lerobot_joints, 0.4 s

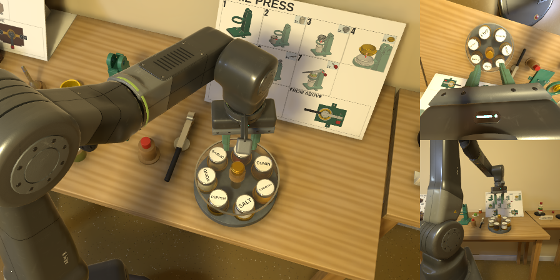R joints -38 24 86 0 69 141, 458 227 217, 0 0 -100, -98 22 0, 42. Torso joints 481. Base. Camera 296 -161 957, 12 48 -87, 97 -26 0
{"j1.pos": -37.9, "j2.pos": 24.3, "j3.pos": 86.1, "j4.pos": -0.1, "j5.pos": 69.3, "j6.pos": 140.7, "grip.pos": 39, "t1.pos": 480.6, "forward.pos": 0.0, "left.pos": 0.0, "turn_left.pos": 0.0}

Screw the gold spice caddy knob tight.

{"j1.pos": -37.9, "j2.pos": 24.2, "j3.pos": 85.8, "j4.pos": -0.1, "j5.pos": 69.8, "j6.pos": 140.7, "grip.pos": 39, "t1.pos": 480.5, "forward.pos": -0.1, "left.pos": 0.1, "turn_left.pos": 0.0}
